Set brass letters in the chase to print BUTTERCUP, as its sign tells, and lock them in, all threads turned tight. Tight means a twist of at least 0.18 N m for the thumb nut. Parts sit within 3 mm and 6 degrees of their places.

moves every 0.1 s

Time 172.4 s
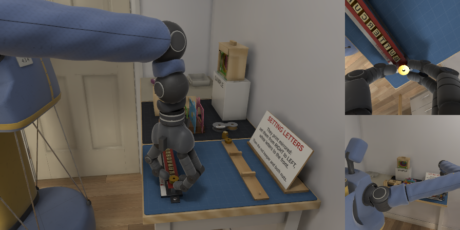C525 R495611388501600500585499447024t500476659i515522660m485522660e400502340

hold
hold
R499497501500493500500e501499501
R499495501500482500500
R499495501500470500500e499495501
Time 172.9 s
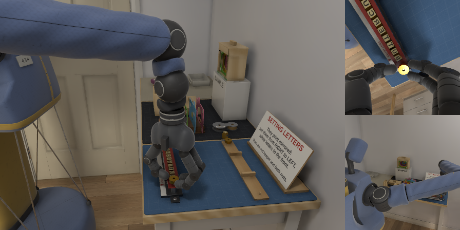C525 R495610388501600500593499463024t500476659i515522660m485522660e400501340

R499497500500459500500e499494501
R499497500500453500500
R498498500499451500500e500496501
R499499500499451499500
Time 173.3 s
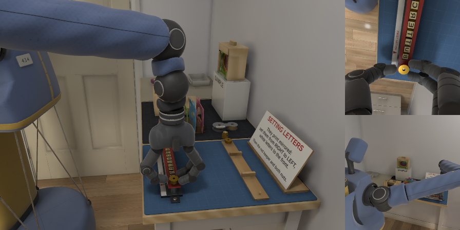C525 R495610388501600501595499530024t500476659i515523660m485522660e400498341

R500498500500451500500e500494502
R499498500500452500500
R500498500500451500500e502492504
R499499500499451500500
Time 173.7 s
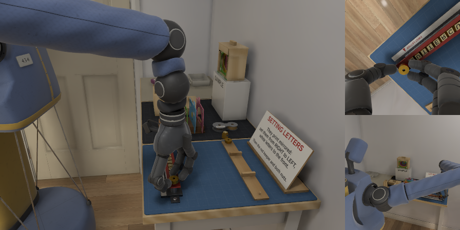C525 R495610387500600502551498586024t500476659i515523660m485522660e400495342

R500498500499451500500
R500498501499452500500e504493505
R501498501500452500500
R500498501500451500500e504491506
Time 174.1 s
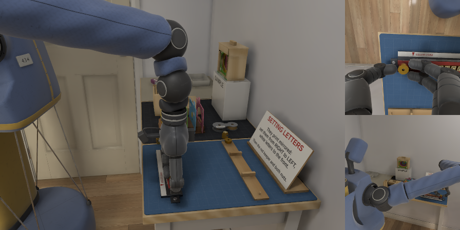C525 R495610387499600501482499598024t500476659i515523660m485522660e401491344

R500498500500451500500
R500498501499451500500
R500498501499451500500e505491507
R500498502500451499500
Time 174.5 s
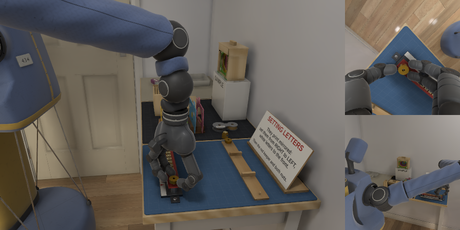C525 R496610387499600500421499561024t500476659i515523660m485522660e402487346

R500498502500450499500e502490506
R500498502499449500500
R500498502499450500500
R499499502500450500500e503490507
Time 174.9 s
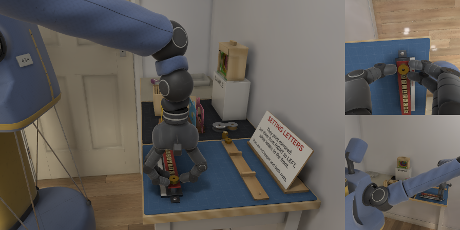C525 R496610388499600499400499501024t500476659i515523660m485522660e403482349

R499498502500449499500
R499497503500449499500
R498499503500449500500e503490507
R499499502500450500500
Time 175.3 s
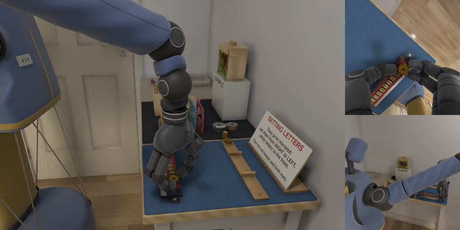C525 R496610388500600500433499425024t500476659i515523660m485522660e403477352

R498498502500451500500e502497503
R498499502500451500500t500502500i500499500m500499500e500503499
R498499501500451500500t500504499i500497499m500497499e500504498
R498499501500452500500t500502500i500499500m500499500e500506497
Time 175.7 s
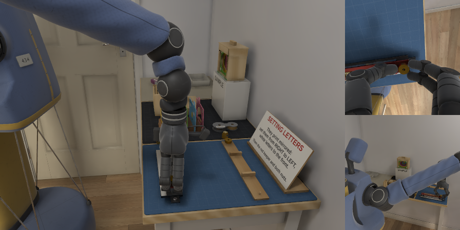C525 R496610389500600500499500400021t500478658i515521660m485521660e403475353

R498499501500459500500t500503499i500498499m500498499e499516490
R498499501500470500500t500504500i500495500m500495500e499527485
R499499501500489500500e498529484
R499499501500509500500t500499500i500500501m500500501e500526488
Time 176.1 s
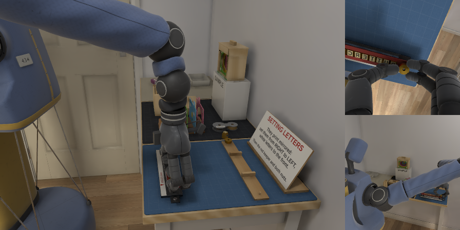C525 R495610389500600500531500405014t500481658i515518660m485518660e402483348

R500499501500527500500t500500499i500500499m500500499
R500499502500540500500t500503498i500498498m500498498
R500499501500547500500t500504498
R500498501500549500500t500505498i500496498m500495498
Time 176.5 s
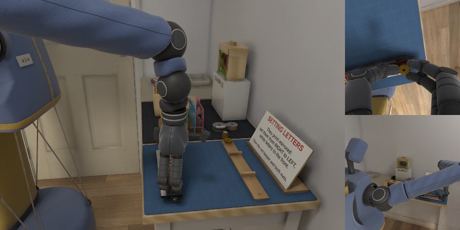C525 R496610389500600500473500404015t500481657i515518659m485518659e402490345

R500498500500549500500e502511497
R500498500500549500500i500496499
R500498500500548500500t500505498e501507498
R500498500500547500500
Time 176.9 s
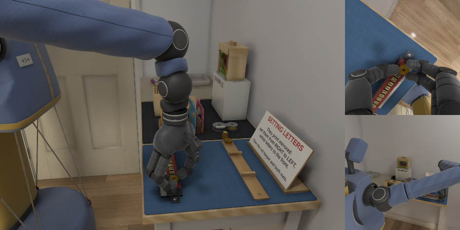C525 R496610388500600500416500446013t500481658i515517659m485517659e402493344

R500498500500546500500e501505499
R499499499500546500500e501504499
R499498499500548500500
R499498499500550500500e500509497
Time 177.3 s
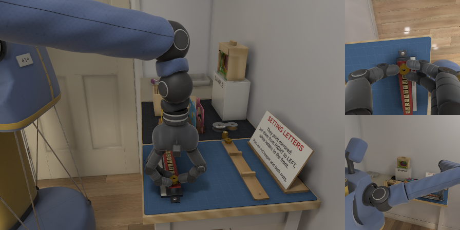C525 R496610388500600500401500512013t500482658i515517660m485517659e402495343

R498498500500550500500
R498498500500549500500e500509497
R498499500500548500500
R498498500500549500500e500509497
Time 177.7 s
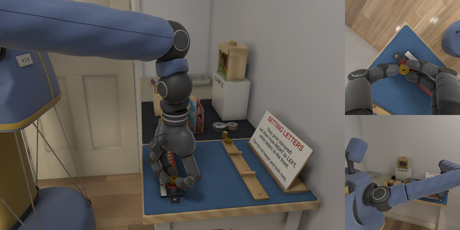C525 R496610387500600500428500569013t500482658i515517660m485517659e401499342

R498498500500549500500
R498498500500549500500e499508497
R497498501500549499500
R497498501500549500500i500496498m500496499
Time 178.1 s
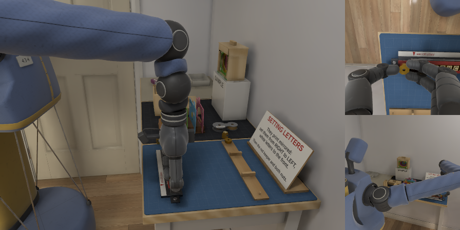C525 R496610387500600500492500600013t500482658i515517660m485518659e401502340

R497498501501550500500e500508498
R498498502500550500500
R498498502500549500500
R498498502500549500500e500507498
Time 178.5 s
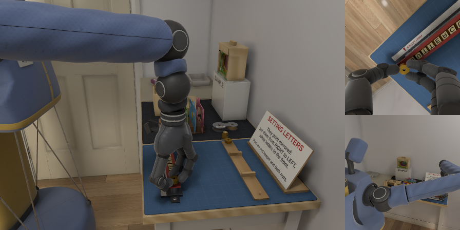C525 R495610387500600500568500574013t500482658i515517659m485518660e401505339

R498498502500549500500
R498498502500549500500e500506498
R499498502501549499500
R499498502500550499500e501507499
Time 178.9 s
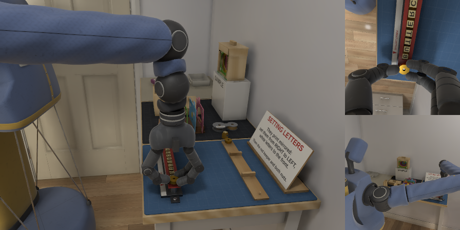C525 R495610388500600500600500510013t500482658i515517660m485518660e400507339

R499498502500549500500
R500498502501546500500t500503499i500497499m500497499e502502501
R500498502501539500500t500501500i500499500m500499500e500492502
R499498502500528500500t500499500i500501500m500501500e501486504
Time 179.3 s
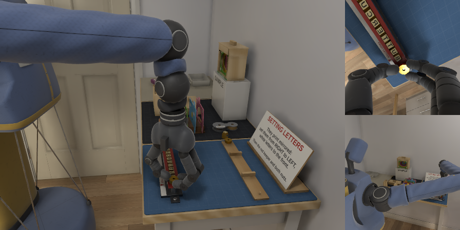C525 R495610388500600500586500450014t500481658i515517660m485518660e401506339

R499498501500515500500t500498500i500502500m500502500
hold
hold
hold
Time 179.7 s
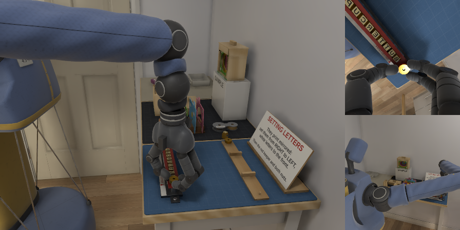C525 R495610388500600500582500443017t500479658i515519660m485519660e401504340

R499497501500488500500t500498500i500503500m500503500e501485505
R499496501499474500500i500504500
R499495501499462499500e499488503
R498499499500455500500t500498500i500501500e499494501
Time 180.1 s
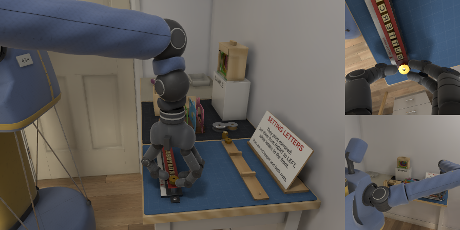C525 R495610388500600500598500481022t500478658i515523660m485522660e401498341

R499498498500452500500
R499498499500451500500e501496502
R499498500500452500500
R500498500499453500500t500499501e502493504
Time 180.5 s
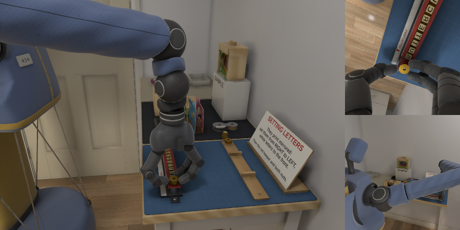C525 R495610387500600500587500550023t500477658i515522660m485522660e400496342

R500498500499455500500
R500498501500455500500
R500499500500453500500
R501498500500451500500
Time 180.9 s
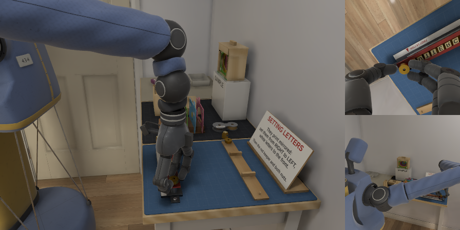C525 R495610387500600500535500594024t500476659i515522660m485522660e400493343

R501498500499451500500
R500498501499451500500e503494504
R500498501500451500500
R500498502500451500500e503492505
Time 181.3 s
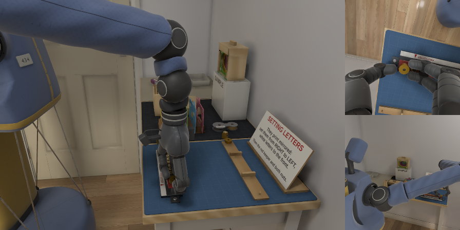C525 R496610387500600500472500596024t500476659i515522660m485522660e401490344

R501499502500451499500
R501498502499451499500e503491506
R500498502499451500500
R499498502499451500500e504491507
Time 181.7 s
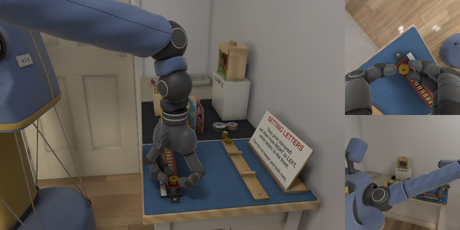C525 R496610387500600500411500545024t500476659i515522660m485522660e402486347

R500498502500451500500
R499498502500451500500e503491506
R499498502500451500500
R499498503500451500500e503490507
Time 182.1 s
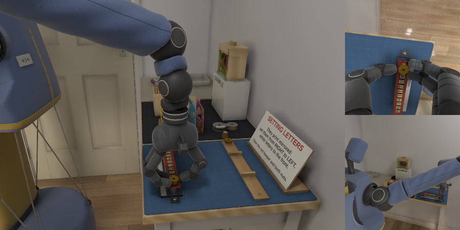C525 R496610388500600500403500474024t500476659i515522660m485522660e402481350

R498499503500450500500
R498498503499449500500e503489508
R498498502500450499500
R498498502500451500500e502497503
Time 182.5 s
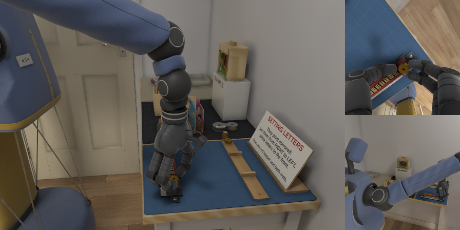C525 R496610389500600500447500415024t500476659i515522660m485522660e403476353

R498499501500451500500t500502499i500499500m500499499e502501501
R498499501499451500500t500504498i500498499m500497499e501503499
R498500501500452500500t500501500i500499500m500499500e501506497
R498499501500459500500t500502499i500498499m500498499e500516491
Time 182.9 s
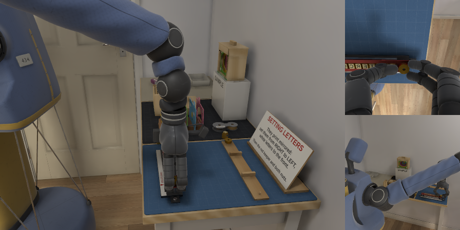C525 R495610389500600500507500400020t500478658i515521660m485520660e403476353

R498499501500470500500t500503501i500496501m500496501e498526485
R499500501500489500500e499530485
R500499501500509500500t500504501i500499501e500526488
R500498501500527500500t500499499i500500499m500500499
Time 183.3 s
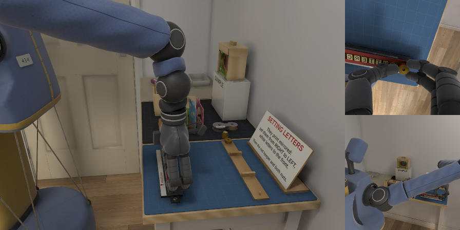C525 R495610389500600500526500403015t500480659i515518660m485518661e402486347

R500498502500540500500t500501498i500499498m500499498
R500499501500546500500t500504497i500497498m500497497
R500499501500548500500t500504498
R500498500500549500500t500505498i500496499m500495498e502510497
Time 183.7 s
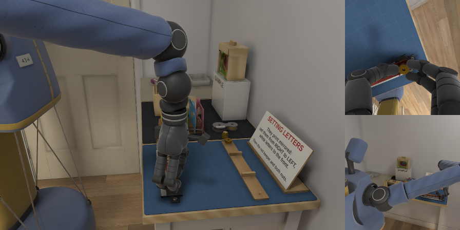C525 R496611389500600500455500411014t500481657i515518659m485518659e402491344

R500498500500549500500
R500498500500548500500m500496499
R500498500500548500500i500496499e501508498
R500498500500546500500t500505498e501502500
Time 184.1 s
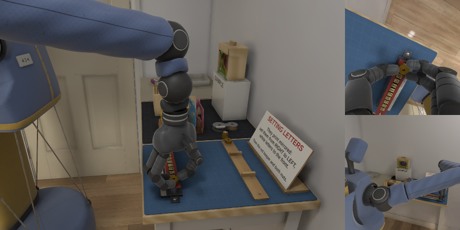C525 R496610388500600500408500462014t500481658i515517659m485517660e402494343

R499498500500547500500m500496499e501502500
R499498499500548500500
R499498499500549500500e500509497
R499498499500550500500
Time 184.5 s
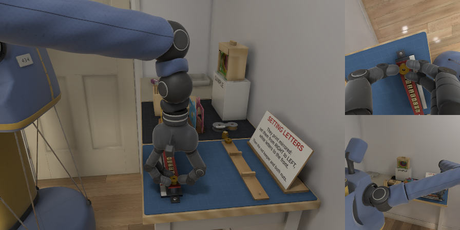C525 R496610388500600500405500532013t500482658i515517660m485517660e402496343

R498498500500549500500t500505498m500495498
R498499500500549500500e500509497
R498498500500549500500
R498498500500549500500
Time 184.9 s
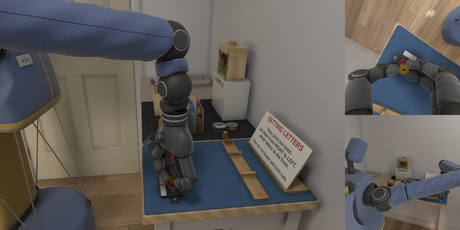C525 R496610387500600500450500587013t500482658i515517660m485517660e401499341

R498499500500549500500e500510497
R497498500500549500500t500504498
R497498501500550500500e499508497
R498499501500550500500
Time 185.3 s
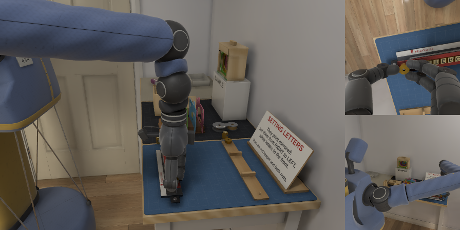C525 R495610387500600500521500598013t500482658i515517660m485517660e401503340

R498498501500549500500e500507498
R498498501500548499500m500496498
R498498502500549499500e499506498
R498498502501550500500
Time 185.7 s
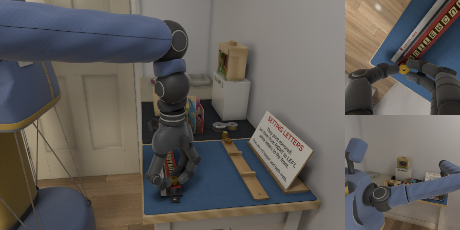C525 R495610387500600499581500559013t500482658i515517660m485517660e400505339

R498498502501550500500
R498498502501549500500e501506499
R499498502500549500500
R499498502500549500500
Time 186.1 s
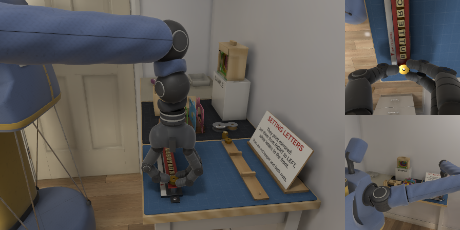C525 R495610388500600500600500490013t500482658i515517660m485517660e401507339

R499498502500547500500t500502499i500498499m500497498e501504500
R499498502500539500500t500501500i500499500m500499500e500491502
R499498501500528499500t500499500i500501500m500501500e500484504
R499498501500514499500t500498500i500502500m500502500
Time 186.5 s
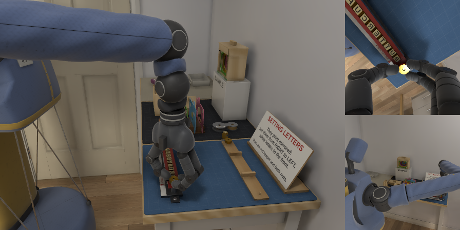C525 R495610388500600500582500443015t500481658i515518660m485518661e401504340

R499498501500504500500
hold
R500498501500500500500
R499498501500497500500t500497500i500504500m500503500e500496501
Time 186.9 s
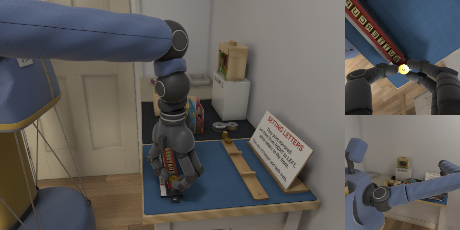C525 R495610388500600500582500442018t500479658i515519660m485519660e401503340

R499497501500485500500e500486504
R499496500500472500500i500504500
R498496500500462500500i500501500e499491502
R499498499500454500500m500501500e500493502
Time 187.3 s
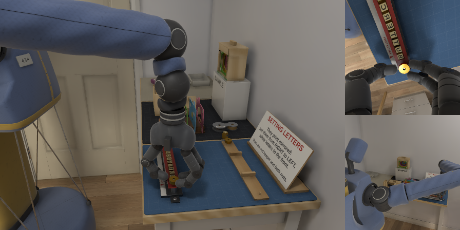C525 R495610388500600500599500484024t500477658i515523660m485522660e401498341

R500498499499451499500
R499499500499451500500e501495502
R499498500500452500500
R500498500500454500500e501493503
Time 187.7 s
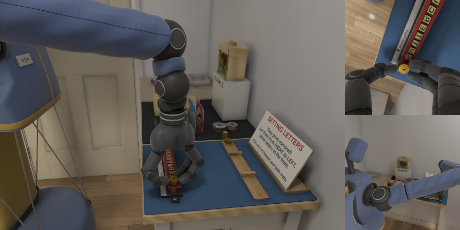C525 R495610387500600500585500553024t500476658i515523660m485523660e400495342

R500498500500455500500e502499502
R500498501499454500500
R500499501499453500500
R500498501500452500500e502495503
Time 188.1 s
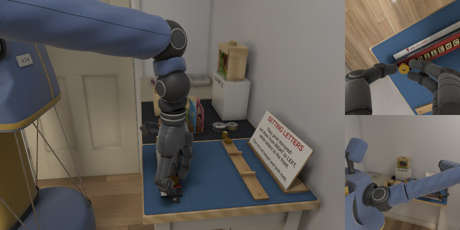C525 R495610387500600500532500595024t500476658i515523660m485523660e401494343

R501498501500450500500
R501498500499451500500e502492504
R500498501499451500500
R500498502500451500500e502492505
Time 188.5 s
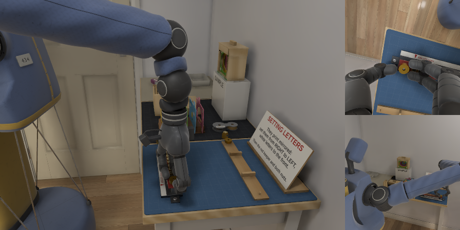C525 R496610387500600500461500592024t500476658i515523660m485523660e401490345

R500498502500451500500
R500498501500451500500e502491505
R500498502500451500500
R500498502499451499500
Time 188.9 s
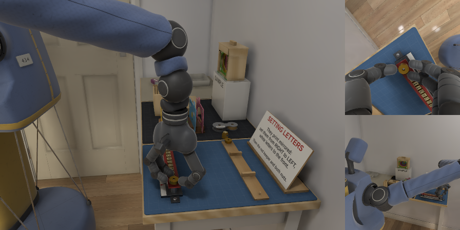C525 R496610388500600500409500542024t500476658i515523660m485523660e402485347

R500498502499450499500e503491506
R499498502500451500500
R499498503500451500500e503489508
R499498502500451500500
